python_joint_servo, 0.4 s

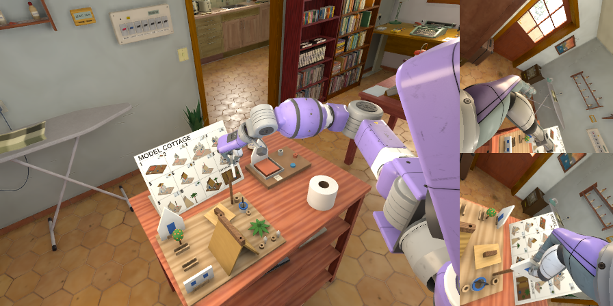R joints 115 94 -80 110 65 -66 17, 461 -505 1046, 2 -31 -95, 100 -4 3, 0, tips 16 34 124, 19 51 126, 6 45 63, -10 44 55. L joints 76 45 -11 135 63 -74 126, 481 96 1269, 29 -95 -5, -90 -29 31, 96, tips 15 12 123, 21 -106 124, 4 -106 125, -13 -107 122. Torso joints 427. Base. Camera 379 162 1597, 10 -79 -61, -100 -7 -7
right.servo_j([2.001, 1.647, -1.403, 1.925, 1.127, -1.144, 0.296])
right.gripper.move(0.000)
right.move_thumb(0.016, 0.034, 0.124)
right.move_index(0.019, 0.051, 0.126)
right.move_middle(0.006, 0.045, 0.063)
right.move_ring(-0.010, 0.044, 0.055)
left.servo_j([1.325, 0.786, -0.193, 2.348, 1.106, -1.285, 2.207])
left.gripper.move(0.096)
left.move_thumb(0.015, 0.012, 0.123)
left.move_index(0.021, -0.106, 0.124)
left.move_middle(0.004, -0.106, 0.125)
left.move_ring(-0.013, -0.107, 0.122)
torso.move(0.427)
base.move(0.000, 0.000, 0.000)

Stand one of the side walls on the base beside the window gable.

right.servo_j([2.088, 1.866, -1.513, 1.751, 1.513, -0.953, -0.391])
right.move_thumb(0.021, 0.050, 0.118)
right.move_index(0.019, 0.036, 0.120)
right.move_middle(0.007, 0.045, 0.063)
right.move_ring(-0.010, 0.044, 0.056)
left.servo_j([1.322, 0.786, -0.194, 2.348, 1.103, -1.285, 2.208])
